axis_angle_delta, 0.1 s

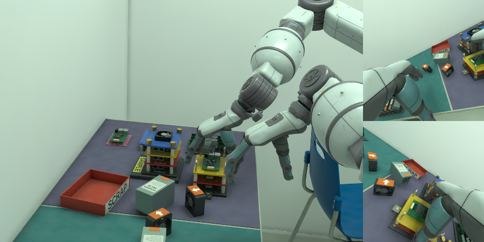R 693 -329 76, 0 0 -100, 96 -27 0, 86, tips 21 -14 152, 21 129 152, 9 54 93. L 641 -50 179, 0 0 -100, -100 0 0, 119, tips 22 14 152, 30 -130 154, 6 -130 154. Camera 1000 915 695, -15 -92 -36, -99 15 5

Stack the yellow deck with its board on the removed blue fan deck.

right position: -0.1 0.0 -1.1; rotation: 0.68 -0.72 0.09 0.2; thumb: 0.0 0.0 0.0; index: 0.0 0.0 0.1; middle: 0.0 0.0 0.0
left position: 0.0 0.0 0.0
